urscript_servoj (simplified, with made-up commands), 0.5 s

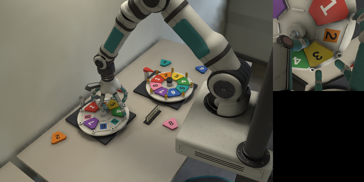R joints 3 39 107 -3 35 101, 574 -36 65, -1 -3 -100, -21 -98 3, 81, tips 0 -46 146, 103 -33 134, 29 40 147, -29 40 147, -103 -34 134. Torso joints 708. Base. Camera -21 733 912, 40 -66 -63, -89 -46 -7
servoj([0.0574, 0.6723, 1.8590, -0.0465, 0.6127, 1.7612])
rq_move(124)
set_thumb([0.000, -0.046, 0.146])
set_index([0.103, -0.033, 0.134])
set_middle([0.029, 0.040, 0.147])
set_ring([-0.029, 0.040, 0.147])
set_little([-0.103, -0.034, 0.134])
set_torso([0.708])
set_base([0.000, 0.000, 0.0000])

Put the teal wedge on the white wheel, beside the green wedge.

servoj([0.0708, 0.6760, 1.8627, -0.0478, 0.6033, 1.7535])
rq_move(118)
set_middle([0.030, 0.042, 0.147])
set_ring([-0.031, 0.042, 0.147])
set_little([-0.104, -0.034, 0.134])
